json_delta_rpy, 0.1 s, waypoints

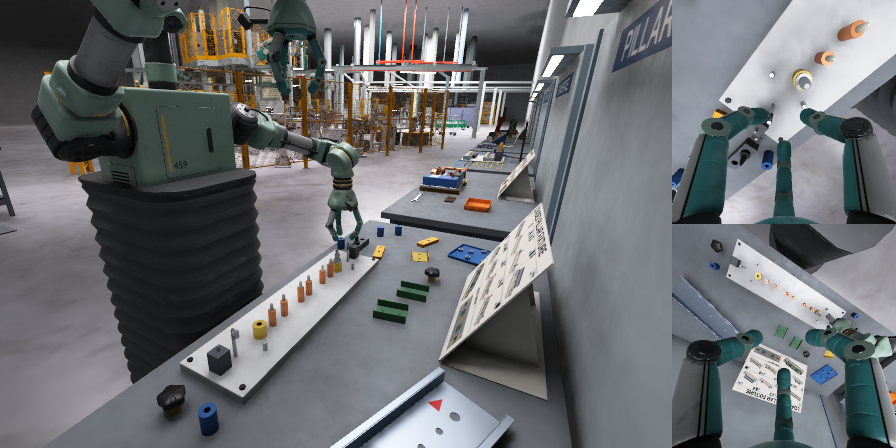R 379 47 539, 0 0 -100, 0 100 0, 57, tips 0 -36 146, 32 18 146, -32 18 146. L 361 308 123, 2 -1 -100, -28 -96 1, 43, tips 0 29 146, 26 -15 147, -26 -15 146. Base. Camera 801 -543 492, -45 83 -33, 88 48 1

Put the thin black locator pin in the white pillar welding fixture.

{"right": {"position": {"x": 0.1, "y": 1.1, "z": -0.1}, "rotation": {"roll": 0.0, "pitch": -0.1, "yaw": 0.0}, "thumb": {"thumb_x": 0.0, "thumb_y": -0.1, "thumb_z": 0.0}, "index": {"index_x": 0.1, "index_y": 0.1, "index_z": -0.4}, "middle": {"middle_x": -0.1, "middle_y": 0.1, "middle_z": -0.4}}, "left": {"position": {"x": -17.7, "y": 109.7, "z": 0.3}, "rotation": {"roll": 0.2, "pitch": 1.0, "yaw": 30.4}, "thumb": {"thumb_x": 0.0, "thumb_y": -0.6, "thumb_z": 0.0}, "index": {"index_x": -0.8, "index_y": 0.2, "index_z": -0.1}, "middle": {"middle_x": 0.8, "middle_y": 0.6, "middle_z": -0.1}}, "base": {"forward": -0.4, "left": 0.3, "turn_left": 0.0}}
